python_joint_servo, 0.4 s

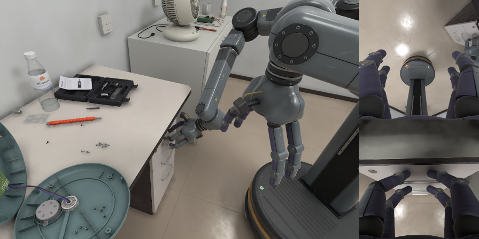R joints 66 60 -107 92 -162 62 25, 614 -462 82, 52 -51 -69, -70 -71 0, 37, tips 22 -29 176, 22 28 175, -22 28 176, -22 -28 176. L joints 92 25 -85 80 -89 96 -35, 612 -10 456, 0 0 -100, 0 -100 0, 151, tips 22 88 176, 22 -88 176, -22 -88 176, -22 88 176. Torso joints 509. Camera 925 209 798, -36 -69 -63, -90 42 5
right.servo_j([1.148, 1.053, -1.864, 1.614, -2.819, 1.085, 0.442])
right.gripper.move(0.037)
right.move_thumb(0.022, -0.029, 0.176)
right.move_index(0.022, 0.028, 0.175)
right.move_middle(-0.022, 0.028, 0.176)
right.move_ring(-0.022, -0.028, 0.176)
left.servo_j([1.603, 0.441, -1.475, 1.402, -1.561, 1.684, -0.607])
left.gripper.move(0.151)
left.move_thumb(0.022, 0.088, 0.176)
left.move_index(0.022, -0.088, 0.176)
left.move_middle(-0.022, -0.088, 0.176)
left.move_ring(-0.022, 0.088, 0.176)
torso.move(0.509)

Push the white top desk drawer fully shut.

right.servo_j([1.142, 1.074, -1.863, 1.709, -2.845, 1.159, 0.472])
right.gripper.move(0.093)
right.move_thumb(0.022, -0.058, 0.176)
right.move_index(0.022, 0.061, 0.176)
right.move_middle(-0.022, 0.056, 0.176)
right.move_ring(-0.022, -0.056, 0.176)
left.servo_j([1.603, 0.442, -1.475, 1.404, -1.561, 1.684, -0.607])
